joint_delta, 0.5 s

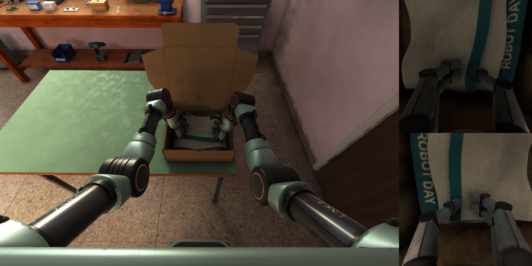R joints 36 -9 55 12 -87 6, 606 -76 46, 4 34 -94, 100 -3 3, 14, tips 0 -16 145, 12 15 147, -12 15 147. L joints 40 -9 49 12 -85 5, 619 70 49, 3 -34 -94, -100 0 -4, 14, tips 0 16 145, 12 -15 147, -12 -15 146. Torso joints 761. Base. Head 0 54. Camera 128 0 732, 58 0 -81, 0 -100 0

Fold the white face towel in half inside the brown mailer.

R479497533496487502500i500500499m500500500 L467496555493478503501t500500500i500500500m500500500 B500500500
